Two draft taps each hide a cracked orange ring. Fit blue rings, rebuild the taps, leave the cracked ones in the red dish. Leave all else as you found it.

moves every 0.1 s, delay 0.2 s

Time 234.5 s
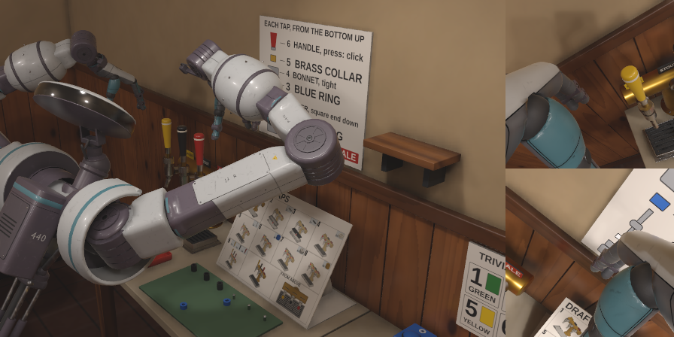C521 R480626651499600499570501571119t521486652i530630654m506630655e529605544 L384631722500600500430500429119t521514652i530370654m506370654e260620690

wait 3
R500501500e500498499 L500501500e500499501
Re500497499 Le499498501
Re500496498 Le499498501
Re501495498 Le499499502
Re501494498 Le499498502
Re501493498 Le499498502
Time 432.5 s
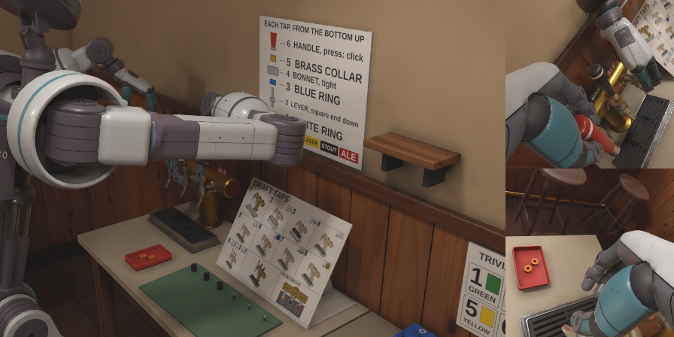C521 R440675677510600499401510511030t527537652i533587654m509587654e510609580 L399635711500600500400500496020t521463653i533422654m509424655e273628694

R508502518t494494501
R515501516t494491502
R520501508t494487502
R522502498t497484503
R518502488t500484502e509498486
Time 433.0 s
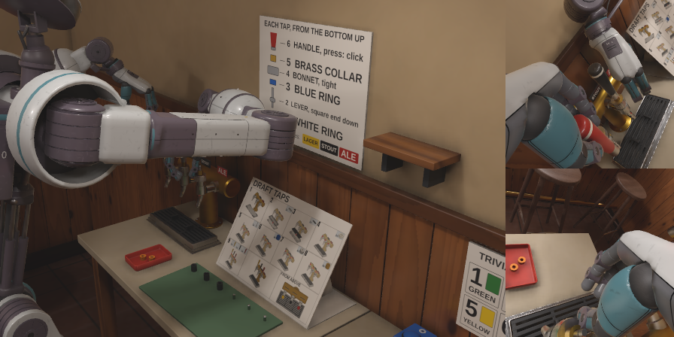C521 R441675686510600499401510511026t520541651i533587654m509587654e506609586 L398635711500600500400500496020t521463653i533422654m509424655e273628694

R509502481t505486502
R501501479t509491501
R495500480t511498501
R489500484t511505501
R483500488t508510500
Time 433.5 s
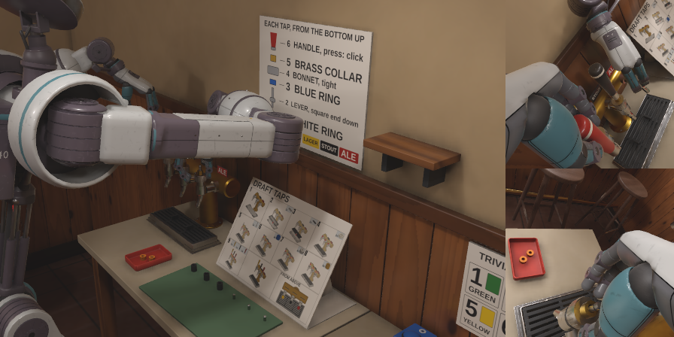C521 R447676680510600499401510511050t516517653i533587654m509587654e510609579 L399635711500600500400500496020t521463653i533422654m509424655e273628694

R481500497t505513500
R482500508t501514499e493498513
R488500517t498513499e491498518
R497500522t494510499e490499518
R507502522
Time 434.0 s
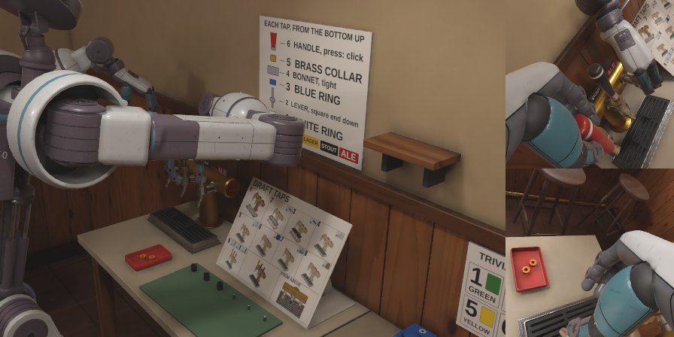C521 R439676678510600499401510512040t532527654i533587654m509587654e509609582 L399635711500600500400500496020t521463653i533422654m509424655e273628694

R516502519t489497500
R521503509t488491501
R523503497t490486501
R519502488t495483502
R509501481t500484502
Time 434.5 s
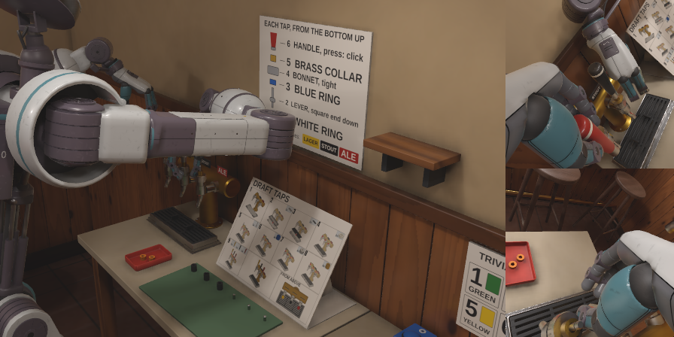C521 R443676687510600499401510511025t519542651i533587654m509587654e507609585 L398635712500600500400500496020t521463653i533422654m509424655e273628694

R501501479t506487502e509498484
R496501480t510494502
R490500482t514501502
R483500485t515508501
R479500496t512514500
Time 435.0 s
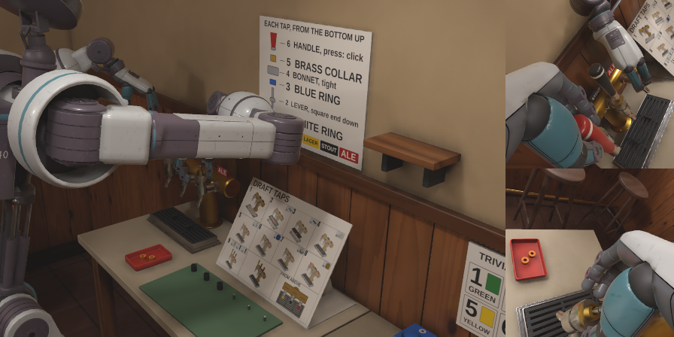C521 R447676679510600499401510511051t512515653i533587654m509587654e511609578 L399635711500600500400500496020t521463653i533422654m509424655e273628694

R480500508t507517499
R487500518t501515499e491499518
R496500523500499501500t497512499e491499518
R507500523500499502500t491507499e492501514
R516501520t488499500
